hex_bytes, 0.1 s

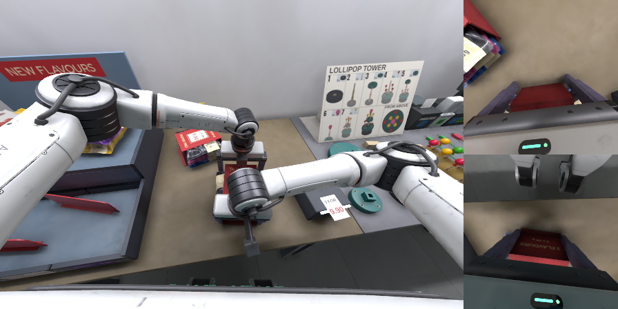R 25 498 162, 0 99 13, -100 0 3, 109. L 33 503 339, 1 100 9, 100 0 -4, 128. Base. Camera 1281, 0 76 65, 100 0 0

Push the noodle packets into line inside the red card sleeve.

8008008008008008002F77FA807802800800800080800800800
